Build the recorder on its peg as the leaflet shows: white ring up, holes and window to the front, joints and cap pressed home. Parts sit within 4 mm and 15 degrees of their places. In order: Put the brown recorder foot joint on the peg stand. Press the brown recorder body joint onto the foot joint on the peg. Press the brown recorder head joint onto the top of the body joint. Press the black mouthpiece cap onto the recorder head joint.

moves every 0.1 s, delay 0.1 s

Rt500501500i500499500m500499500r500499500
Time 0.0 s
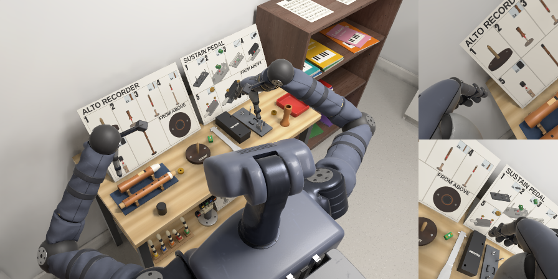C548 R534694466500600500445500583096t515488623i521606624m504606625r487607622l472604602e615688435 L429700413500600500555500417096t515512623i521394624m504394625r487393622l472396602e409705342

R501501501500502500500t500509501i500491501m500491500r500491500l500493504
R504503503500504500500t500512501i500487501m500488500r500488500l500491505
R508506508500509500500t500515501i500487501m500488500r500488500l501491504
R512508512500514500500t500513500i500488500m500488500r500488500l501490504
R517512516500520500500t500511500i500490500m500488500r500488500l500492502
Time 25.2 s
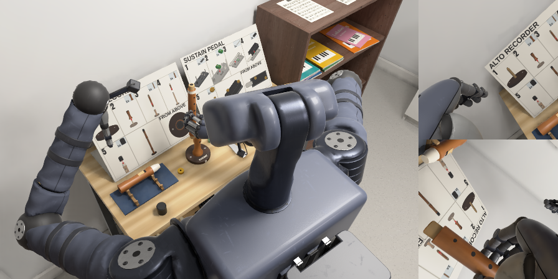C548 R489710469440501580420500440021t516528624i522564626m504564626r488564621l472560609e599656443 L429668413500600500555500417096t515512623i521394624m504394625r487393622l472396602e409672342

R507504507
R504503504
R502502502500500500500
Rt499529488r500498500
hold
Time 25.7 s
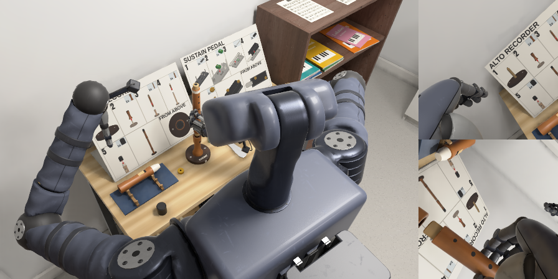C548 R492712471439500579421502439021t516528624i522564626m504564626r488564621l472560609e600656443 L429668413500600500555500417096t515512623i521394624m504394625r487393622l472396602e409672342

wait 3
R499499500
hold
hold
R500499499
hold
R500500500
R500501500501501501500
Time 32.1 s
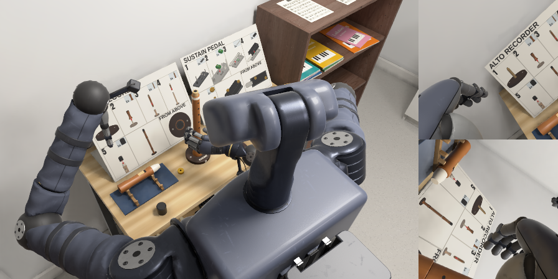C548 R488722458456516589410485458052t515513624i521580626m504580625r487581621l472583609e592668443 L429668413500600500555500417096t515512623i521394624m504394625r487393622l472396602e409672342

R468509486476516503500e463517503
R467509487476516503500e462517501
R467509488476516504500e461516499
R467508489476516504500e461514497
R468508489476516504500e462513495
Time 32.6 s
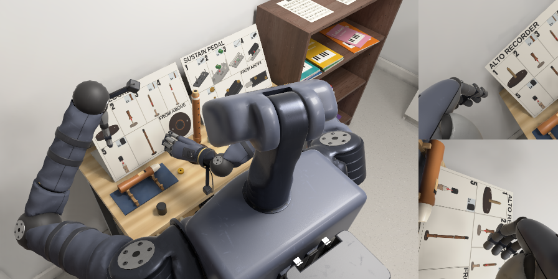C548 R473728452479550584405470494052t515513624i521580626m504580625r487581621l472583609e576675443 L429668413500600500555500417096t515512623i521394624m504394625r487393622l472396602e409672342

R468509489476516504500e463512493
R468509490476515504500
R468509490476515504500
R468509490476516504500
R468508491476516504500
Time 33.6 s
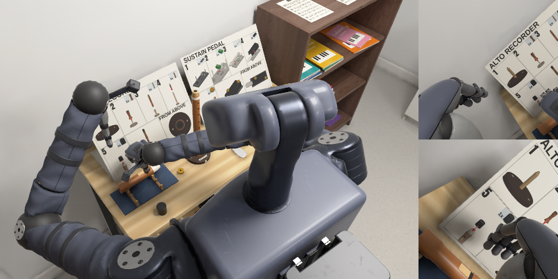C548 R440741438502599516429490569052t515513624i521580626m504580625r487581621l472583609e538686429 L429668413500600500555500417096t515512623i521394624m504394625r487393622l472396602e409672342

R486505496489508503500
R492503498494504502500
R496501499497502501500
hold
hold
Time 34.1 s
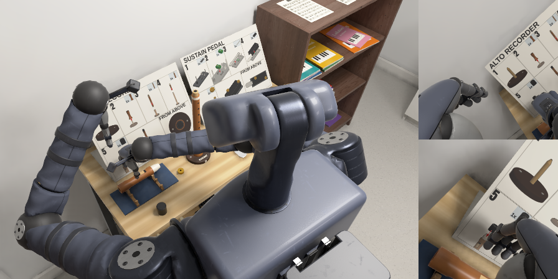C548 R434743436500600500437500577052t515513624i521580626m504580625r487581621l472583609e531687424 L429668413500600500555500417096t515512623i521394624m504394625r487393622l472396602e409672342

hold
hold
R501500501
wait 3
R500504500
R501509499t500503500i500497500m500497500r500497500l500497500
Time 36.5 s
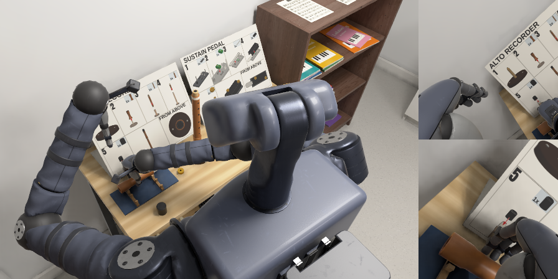C548 R434757436500600500436500577032t515523624i521569625m504569625r487570621l472574609e529691420 L429668413500600500555500417096t515512623i521394624m504394625r487393622l472396602e409672342

Rt500504500i500495500m500495500r500495500l500496500
Rt500499500i500498500m500499500r500495500l500495500
Rt500511498i500495499m500498499r500495500l500493500
Rt502524493i500490497m500495498r500498499
Rt503532489i499486495m500492497r501496499
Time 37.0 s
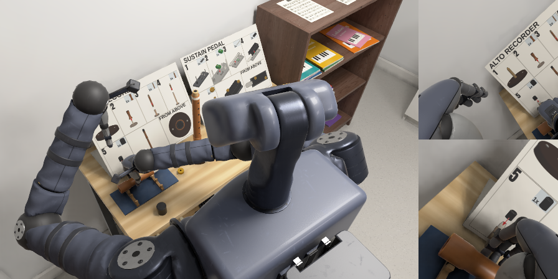C548 R434757436500600500436500577026t516525624i521565625m504566625r487565622l472564609e529691420 L429668413500600500555500417096t515512623i521394624m504394625r487393622l472396602e409672342

Ri499485495
Rt502531489i499483495m501490497l500498500
R500497500r500495498
R500494500
R501487500501499500500i500483494
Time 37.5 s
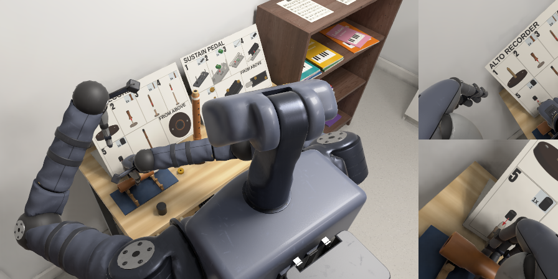C548 R434756436501600500436500577024t516526624i521565626m504565626r487565622l472562609e530691420 L429668413500600500555500417096t515512623i521394624m504394625r487393622l472396602e409672342

R502478500501498500500
R505470502503495500500
R508463504506490499500
R513459507510485498500e519481525
R518457508513480497500e524476528
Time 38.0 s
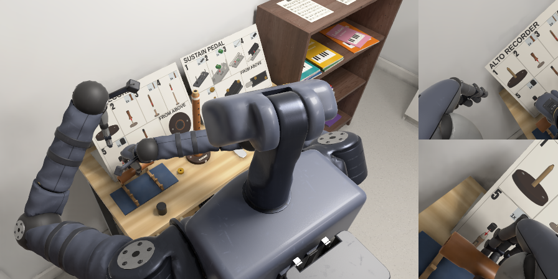C548 R438739438501599510425494566024t516526624i521565626m504565626r487564621l472562609e536685429 L429668413500600500555500417096t515512623i521394624m504394625r487393622l472396602e409672342

R521456509515477496500e527474528
R522455510517476495500e528471526
R523455511519477494500e528470523
R523455511520478495500e528469520
R523455510521479495500e529468518
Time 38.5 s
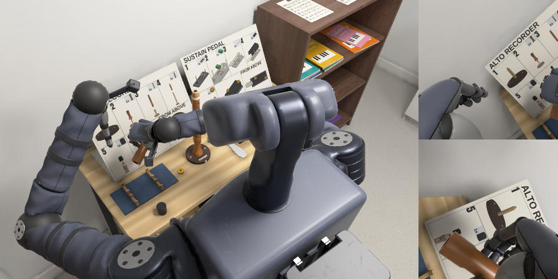C548 R450714445497590543404485525024t516526624i521565625m504565626r487564621l472562609e552670443 L429668413500600500555500417096t515512623i521394624m504394625r487393622l472396602e409672342

R524454511522480495500e530467515
R524455512523481496500e533468512
R525455512524481498500e538470509
R525455511524482499500e542473506
R525455512524483501500e545476502
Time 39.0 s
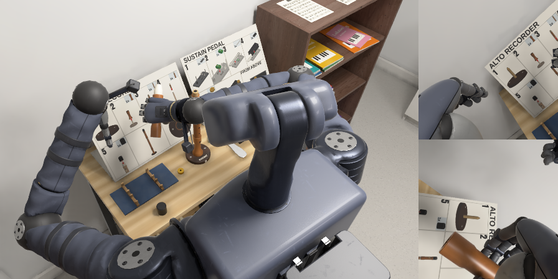C548 R462688452479564574402489482024t516526624i521565625m504565626r487564621l472562609e571653449 L429668413500600500555500417096t515512623i521394624m504394625r487393622l472396602e409672342

R526456513524483502500
R526457514524482504500
R528462516524482506500
R531470518523482507500
R534481520521482507500
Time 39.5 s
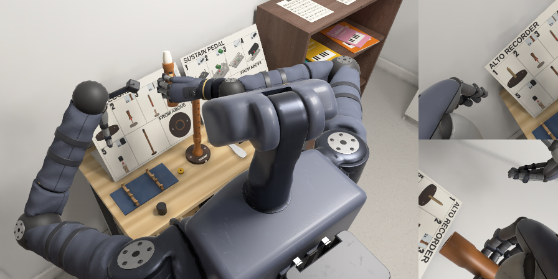C548 R474667460451528583413495451024t516526624i521565625m504565626r487564621l472562609e594646446 L429668413500600500555500417096t515512623i521394624m504394625r487393622l472396602e409672342

R534491522518483507500
R531500520513487506500
R525507516509491504500
R518508512505495502500
R510505507502498501500t500531488r501497499
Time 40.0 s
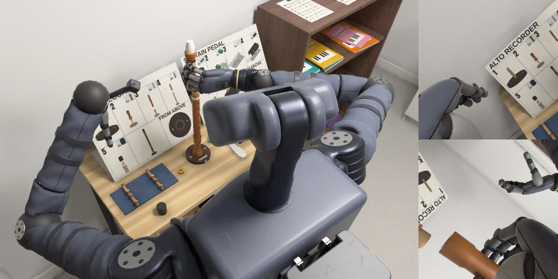C548 R490664470430501572428503430024t516526624i521565625m504565626r487564621l472562609e617655435 L429668413500600500555500417096t515512623i521394624m504394625r487393622l472396602e409672342

R503502503
R501501501
hold
hold
R499502499500502499500
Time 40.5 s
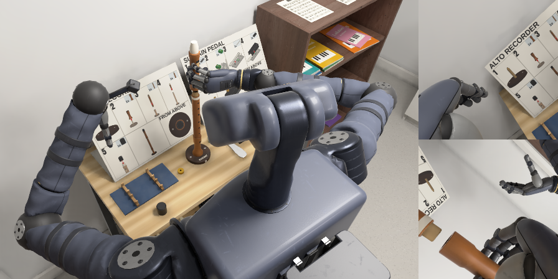C548 R491665471430500571429503430024t516526624i521565626m504565626r488564621l472562609e619658433 L429668413500600500555500417096t515512623i521394624m504394625r487393622l472396602e409672342

R499504499500504499500
R499505499501506499500
R499508499501506499500
R499509499500504499500
R500508500
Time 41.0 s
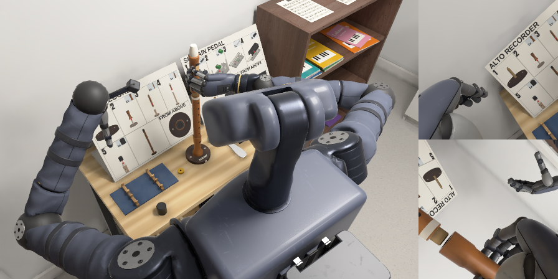C548 R491668471436501577423505436024t516526624i521565626m504565626r488564621l472562609e618659433 L429668413500600500555500417096t515512623i521394624m504394625r487393622l472396602e409672342

R500506500500501500500
R501504500
hold
R500502500
hold
hold
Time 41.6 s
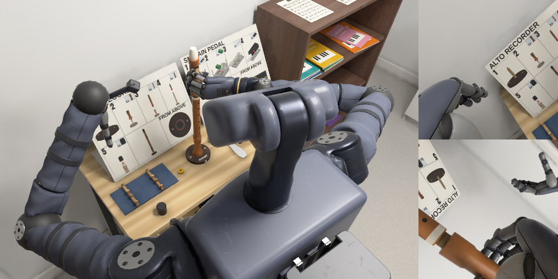C548 R491670471437500578423505437024t515526624i521565626m504565626r488565621l472562609e618661432 L429668413500600500555500417096t515512623i521394624m504394625r487393622l472396602e409672342

R501504501
R501506501
R501508501
R501508501
R501510501
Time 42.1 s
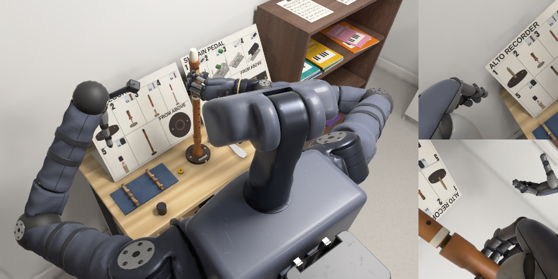C548 R491671471437500578423505437024t515526624i521565625m504565626r488565621l472562609e618662432 L429668413500600500555500417096t515512623i521394624m504394625r487393622l472396602e409672342

R500512501
R500512501
R500511502
R501510502t505531489m500490496r500497499
hold
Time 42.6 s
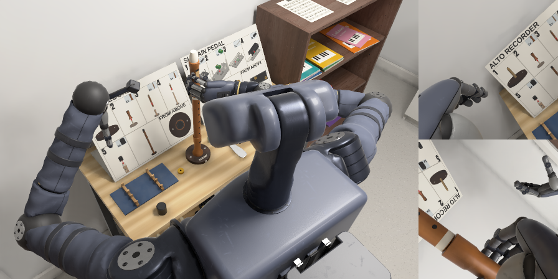C548 R491673471437499577423505437024t512526624i521565625m504565626r488565621l472562609e617666431 L429667412500600500555500417096t515512623i521394624m504394625r487393622l472396602e409672342

R501504501
R500500502t508531489
R500496502
R501493501
R501493499
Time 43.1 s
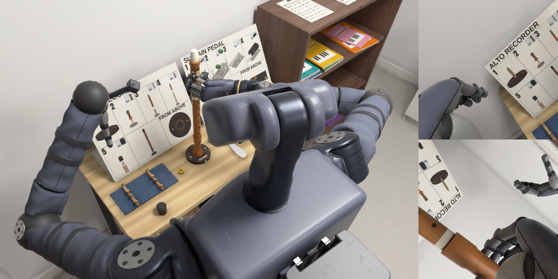C548 R492672472437501578422505437024t515526624i521565626m504565626r488564621l472562609e618663432 L429668413500600500555500417096t515512623i521394624m504394625r487393622l472396602e409672342

hold
hold
hold
hold
hold
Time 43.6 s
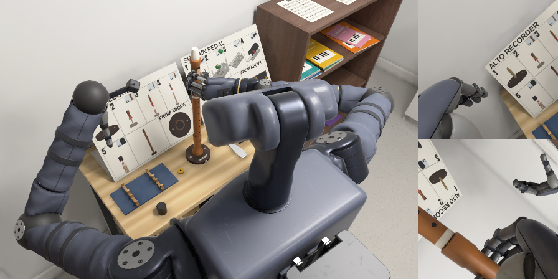C548 R492671471437501578423505437024t515526624i522565626m504565626r488564621l472562609e618662432 L429668413500600500555500417096t515512623i521394624m504394625r487393622l472396602e409672342

R499499499
hold
R499499499
hold
hold
R500503499
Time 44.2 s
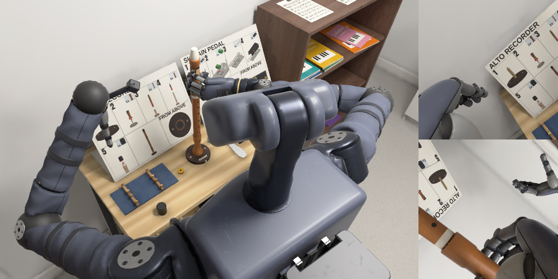C548 R491671471437501578423505437024t515526624i522565626m504565626r488564621l472562609e618661432 L429668413500600500555500417096t515512623i521394624m504394625r487393622l472396602e409672342

R499506499t504524493i499487496m501493497r500499500
Rt501508498i499495499m500498499
R500501500t500499500i500501500m500501500r500501500l500501500
Rt500498500i500502500m499502500r500502500l500503500
Rt500498500i500503500m500503500r500504500l500504500
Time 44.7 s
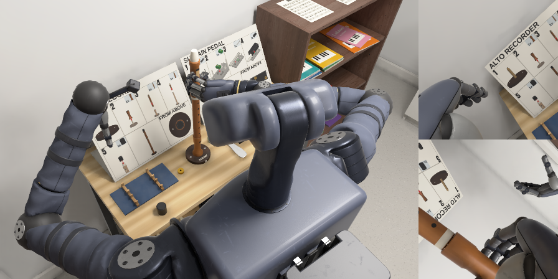C548 R491673471437500578423505437028t515524624i521567626m504566626r488565621l472562609e618663432 L429668413500600500555500417096t515512623i521394624m504394625r487393622l472396602e409672342

Rt500497500i500504500m500504500r500505500l500505500
Rt500495500i500506500m500507500r500507500l500511500
Rt501497500m500505500l500510500
hold
Rt500501500
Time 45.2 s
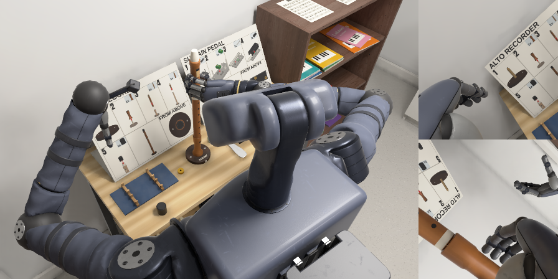C548 R491673471437501578423505437039t515519624i521573626m504573626r488573621l472575610e618663432 L429668413500600500555500417096t515512623i521394624m504394625r487393622l472396602e409672342

hold
hold
R502500496t500493500i500507500m500508500r500508500l500508500
R505500492t500490500i500510500m500510500r500510500l501509500
R509501485499501499500l500508500
R509502478497502498500
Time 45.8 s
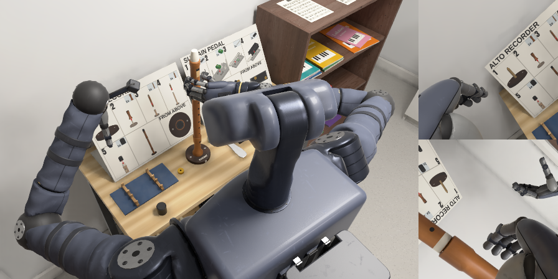C548 R493673468437501578422505437056t515512624i521583626m504583626r488583621l472585610e620663430 L429668413500600500555500417096t515512623i521394624m504394625r487393622l472396602e409672342

R504507471493505496500
R497512467489508493500
R486519464485511490500
R477524463481512488500
R472528462477513487500e442513530
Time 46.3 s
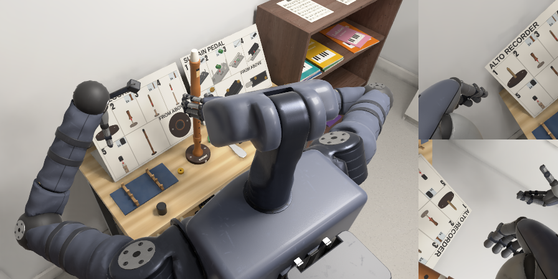C548 R490682450453528583414504450058t515510624i521584626m504583626r488583621l472586610e611661437 L429667413500600500555500417096t515512623i521394624m504394625r487393622l472396602e409672342

R471529461476513487500
R470529461475513489500
R469529461474513491500
R469529461474513493500
R469531461474514495500
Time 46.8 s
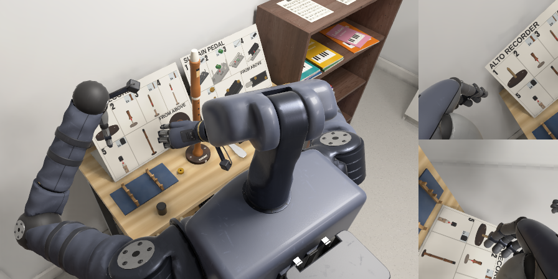C548 R475700427481572567405503470058t515510624i521584626m504583626r488583621l472586610e574673444 L429668413500600500555500417096t515512623i521394624m504394625r487393622l472396602e409672342

R470532463474515498500e451528487
R472534466475515499500
R477539472476516501500
R483544480477518502500
R490548489479519502500
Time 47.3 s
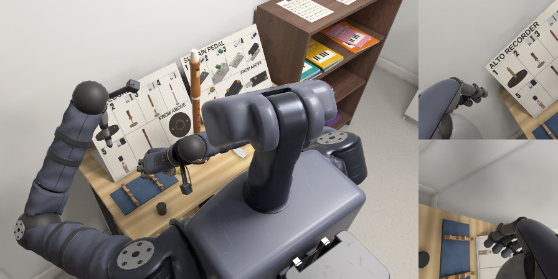C548 R463719410497594533400498497058t515510624i521584626m504583626r488583621l472586610e557686436 L429668413500600500555500417096t515512623i521394624m504394625r487393622l472396602e409672342

R496550496481519503500
R499547501484518503500
R500539502487516502500e510518484
R500527501492511501500
R500516501496506501500
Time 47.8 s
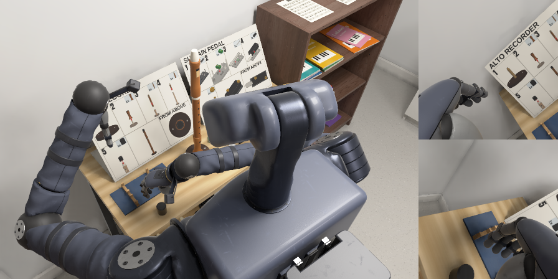C548 R461743407501600503405500530058t515510624i521584626m504583626r488583621l472586610e560701425 L429667413500600500555500417096t515512623i521394624m504394625r487393622l472396602e409672342

R500507501498503501500
R501502500
hold
hold
R500502500500497500500
R500505500500494500500
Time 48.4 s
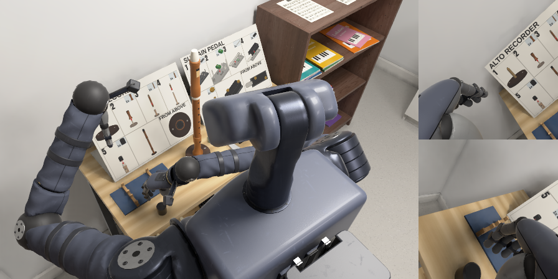C548 R461746407500600500406500534058t515510624i521584626m504583626r488583621l472586610e562703423 L429668413500600500555500417096t515512623i521394624m504394625r487393622l472396602e409672342

R500509501500490500500
R500514501500486500500t500504500i500497500m500495500r500496500l500497500
R501517501500486500500i500496500
R501518501500489500500t500501500i499500500m500499500l500496499
R500518500500493500500t500508499i500497499m500498499
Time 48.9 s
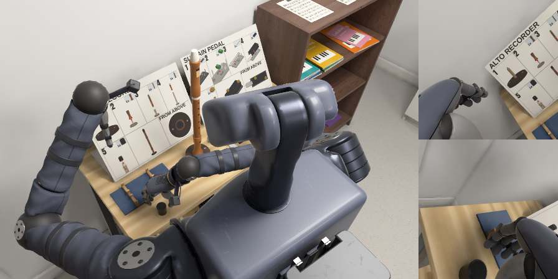C548 R461752408500600500401500515053t515513624i521581626m504580626r488580621l472583610e563701425 L429668413500600500555500417096t515512623i521394624m504394625r487393622l472396602e409672342

R500516499t500502500i500498500m500499500
R500512499t500506500i500496500m500497500
R500507500t500498500i500499500m501500500
R500503500m500501500
Rt500497500i500501500
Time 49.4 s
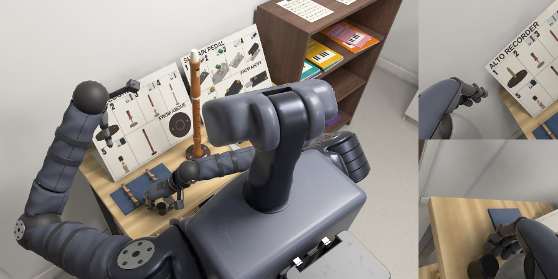C548 R461760408500600500400500509045t515518624i521578625m504578626r488580621l472581609e563702424 L429668413500600500555500417096t515512623i521394624m504394625r487393622l472396602e409672342

hold
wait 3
R501500501
hold
hold
hold
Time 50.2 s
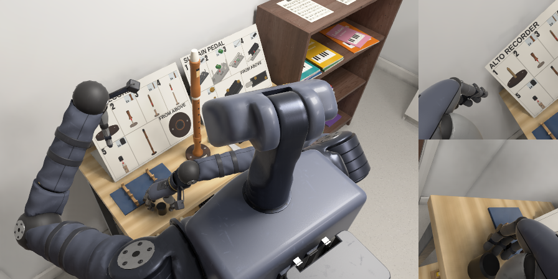C548 R461760408500600500400500509049t515515624i521579625m504579626r488580621l472581609e563702424 L429668413500600500555500417096t515512623i521394624m504394625r487393622l472396602e409672342

R500500499
Rt500504500i500496500m500495500r500496500l500494500
R499500499t500505500i500495500r500495500l500493500
Rt500505500i500495500m500494500r500495500l500493500
R500500500t500504500i500495500m500494500r500495500l500494500
Rt500504500i500495500m500494500r500495500l500494500
Rt500504500i500495500m500494500r500495500l501494500
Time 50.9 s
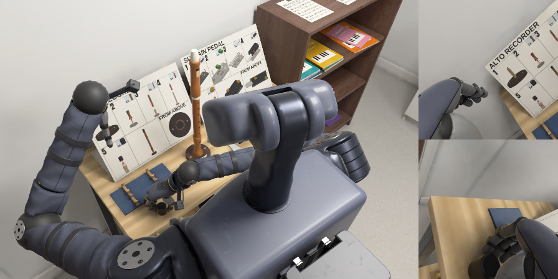C548 R461760408500600500400500509034t515522624i521571626m504570626r488572621l472570609e563702424 L429668413500600500555500417096t515512623i521394624m504394625r487393622l472396602e409672342

Rt500504500i500494500m500494500r500496500l501495500
Rt500501500i500495500m500499500r500496500l500495500
Rt500499500r500496500l500496500
Rt500510498i500496499m500497499r500493500
Rt501519496i500493498m500494498
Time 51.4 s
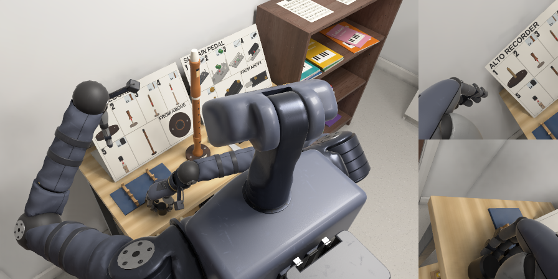C548 R461760407500600500400500509029t515523624i521566626m504567626r488564621l473563609e563702424 L429668413500600500555500417096t515512623i521394624m504394625r487393622l472396602e409672342

Rt501515497i500495498m500495498
Rt501515497i499493498m501494498
Rt501515496i499492498
R500496500
R500491500
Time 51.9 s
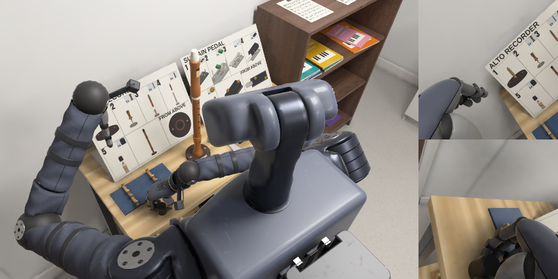C548 R461760408500600500400500509027t515525624i521567626m504567626r488561621l473563609e563702424 L429668413500600500555500417096t515512623i521394624m504394625r487393622l472396602e409672342

R500483500
R501474501e500490510
R502462503e500485515
R502454505
R503447508t501516496i500490497m500493497
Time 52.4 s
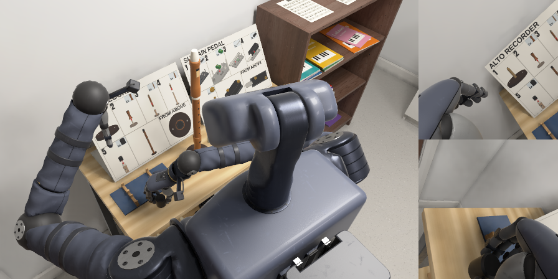C548 R462743409500600500400500509027t515525624i521567626m504567626r488561621l473563609e563696430 L429668413500600500555500417096t515512623i521394624m504394625r487393622l472396602e409672342

R505443509t501518495i500489497m500492497
R506441511t502520494i499488496
R505440511t502521493m500491497
R505440511e494469517
R505440511t501521494e495467517
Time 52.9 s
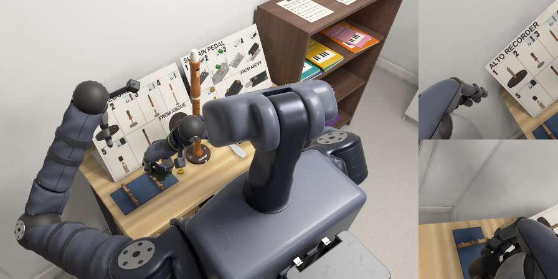C548 R464714414500600500400500509026t516526624i521566625m503567626r488561621l473563609e563686437 L429668413500600500555500417096t515512623i521394624m504394625r487393622l472396602e409672342

R505440511
R505440511
R505440511
R505440511
R505440511
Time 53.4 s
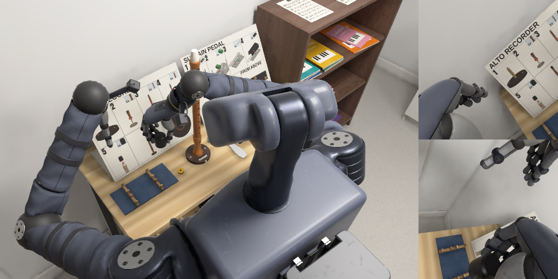C548 R467678421500600500400500509026t516526624i521566625m503567626r488561621l473563609e558665446 L429668413500600500555500417096t515512623i521394624m504394625r487393622l472396602e409672342

R506441512
R507442515
R509445519
R512449525
R515453531
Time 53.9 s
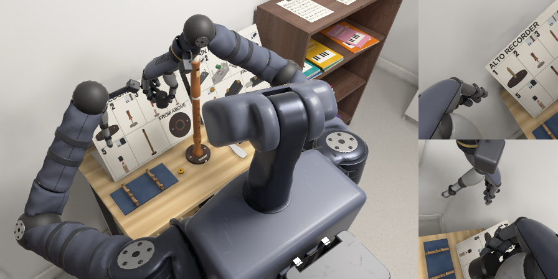C548 R472647430500600500400500509026t516526624i521566625m503567626r488561621l473563609e556647448 L429668413500600500555500417096t515512623i521394624m504394625r487393622l472396602e409672342

R518460538
R521469544
R523480548
R524489550501500500500
R523498547
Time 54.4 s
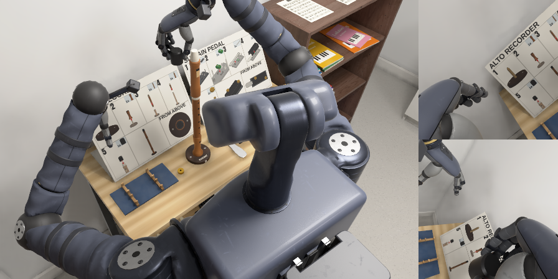C548 R483632455500600500400500509026t516526624i521566625m503567626r488561621l473563609e563639449 L429668413500600500555500417096t515512623i521394624m504394625r487393622l472396602e409672342

R520505542
R516508533t500520494m501491497
R511507523
R506505513
R503504506
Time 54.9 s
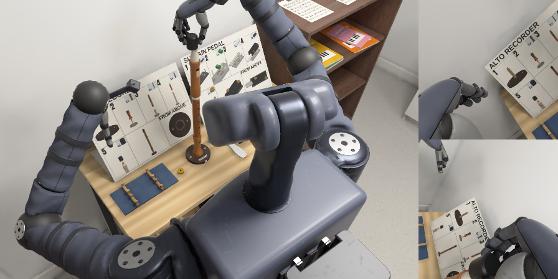C548 R490635471500600500400500509026t515526624i521566625m503567626r488561621l473563609e568640450 L429668413500600500555500417096t515512623i521394624m504394625r487393622l472396602e409672342

R501502502
hold
hold
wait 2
R500501499e504497500
R501503500501500500500e505500500
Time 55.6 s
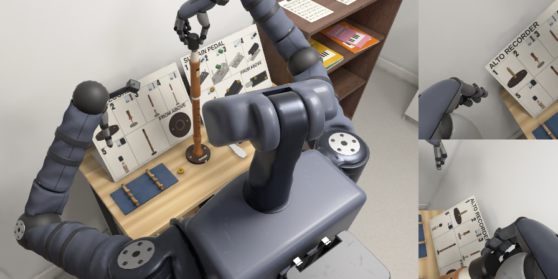C548 R490636472500600500400500509026t515526624i521566625m503567626r488561621l473563609e569640450 L429668413500600500555500417096t515512623i521394624m504394625r487393622l472396602e409672342

R502506500
R502508500501500501500
R501509500
R501509500
R500510500
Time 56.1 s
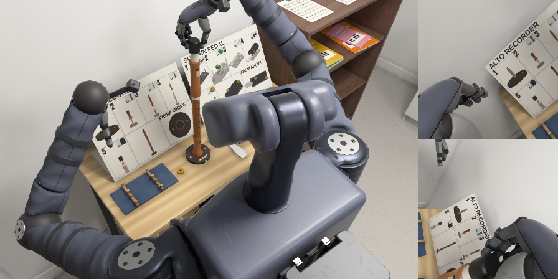C548 R491640472499600502400499509026t515526624i521566625m503567626r488561621l473563609e571643450 L429668413500600500555500417096t515512623i521394624m504394625r487393622l472396602e409672342

R500512500
R500511500
R500508500
hold
hold
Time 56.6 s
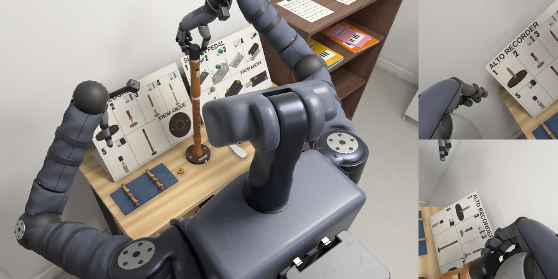C548 R491645472499600502400499509026t515526624i521566625m503567626r488561621l473563609e572647450 L429668413500600500555500417096t515512623i521394624m504394625r487393622l472396602e409672342

hold
hold
R500502500
R500504500
R500506500
R500506499
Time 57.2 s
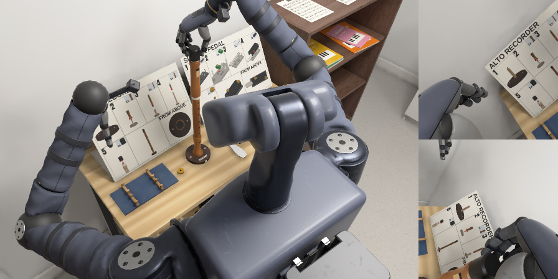C548 R491647472499600502400499509026t515526624i521566625m503567626r488561621l473563609e573648449 L429668413500600500555500417096t515512623i521394624m504394625r487393622l472396602e409672342

R500507499
R500508500
R500510501
R500511501
R500510502
